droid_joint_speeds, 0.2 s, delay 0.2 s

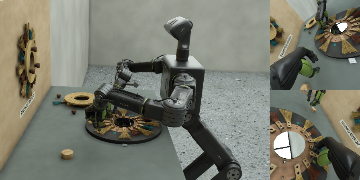R joints 73 37 -81 131 51 -73 50, 369 -18 886, 0 0 -100, 71 70 0, 11, tips 15 33 124, 23 59 125, 6 60 125, -10 42 56, -22 42 51. L joints 86 74 -82 107 113 -64 -40, 430 278 943, 0 0 -100, -38 93 0, 20, tips 15 -29 124, 24 -64 125, 6 -65 125, -10 -41 66, -21 -39 59. Torso joints 365. Base. Camera 382 1677 1580, -7 -95 -31, -100 6 6

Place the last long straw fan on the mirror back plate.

[-0.01, -0.03, -0.01, -0.01, 0.00, 0.01, -0.03, 1.00, -0.005, 0.000, 0.002, 0.000, 0.000, 0.000, 0.000, 0.000, 0.000, 0.000, 0.000, 0.000, 0.000, 0.000, 0.000, 0.00, 0.00, 0.00, 0.00, 0.00, 0.00, 0.00, 0.79, 0.000, 0.000, 0.000, 0.000, 0.000, 0.000, 0.000, 0.000, 0.000, 0.000, 0.000, 0.000, 0.000, 0.000, 0.000, 0.000, 0.000, 0.000, 0.00]
